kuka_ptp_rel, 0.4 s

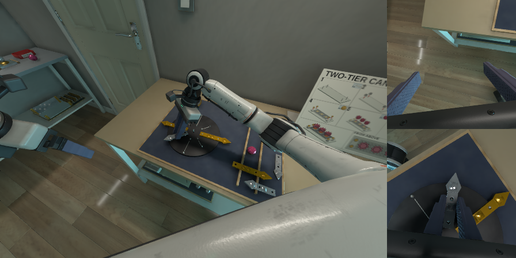R joints 53 19 -47 83 -112 96 -51, 503 -48 49, -6 37 -93, 99 14 0, 21. L joints 64 62 -48 126 -106 103 31, 437 290 176, 31 4 -95, -36 -92 -16, 128. Torso joints 304. Base. Head -16 50. Camera 144 -21 508, 61 -18 -77, -28 -96 0

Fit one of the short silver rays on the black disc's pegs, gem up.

R: PTP_REL {A1 -0.86, A2 -0.02, A3 -0.62, A4 -0.76, A5 -0.56, A6 -1.40, A7 -0.83}
R: GRIP(8.8)
